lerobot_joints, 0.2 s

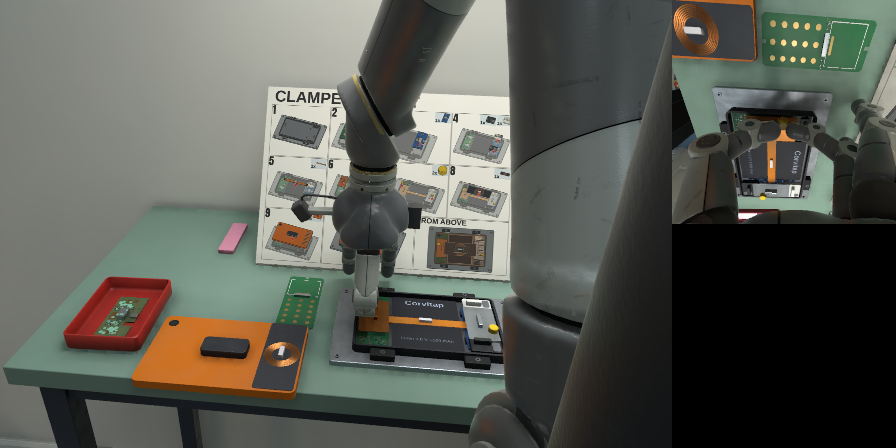R joints 9 14 1 122 -14 51 6, 489 -58 35, 0 0 -100, 89 -45 0, 5, tips 0 -16 158, 30 96 176, 0 12 160, -30 95 176. Torso joints 667. Base. Camera -76 219 476, 82 -33 -46, -37 -93 2
{"j1.pos": 8.6, "j2.pos": 14.2, "j3.pos": 0.8, "j4.pos": 122.0, "j5.pos": -13.7, "j6.pos": 51.4, "j7.pos": 5.6, "grip.pos": 3, "thumb_x.pos": 0.0, "thumb_y.pos": -16.3, "thumb_z.pos": 158.0, "index_x.pos": 30.3, "index_y.pos": 96.1, "index_z.pos": 175.9, "middle_x.pos": 0.0, "middle_y.pos": 12.2, "middle_z.pos": 159.9, "ring_x.pos": -30.3, "ring_y.pos": 95.1, "ring_z.pos": 176.1, "t1.pos": 666.6, "forward.pos": 0.0, "left.pos": 0.0, "turn_left.pos": 0.0}

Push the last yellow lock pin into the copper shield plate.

{"j1.pos": 10.8, "j2.pos": 15.1, "j3.pos": 3.2, "j4.pos": 122.3, "j5.pos": -14.3, "j6.pos": 50.1, "j7.pos": 6.8, "grip.pos": 0, "thumb_x.pos": 0.0, "thumb_y.pos": -8.9, "thumb_z.pos": 154.0, "index_x.pos": 30.3, "index_y.pos": 95.0, "index_z.pos": 175.9, "middle_x.pos": 0.0, "middle_y.pos": 2.1, "middle_z.pos": 155.0, "ring_x.pos": -30.3, "ring_y.pos": 94.8, "ring_z.pos": 176.2, "t1.pos": 666.6, "forward.pos": 0.0, "left.pos": 0.0, "turn_left.pos": 0.0}
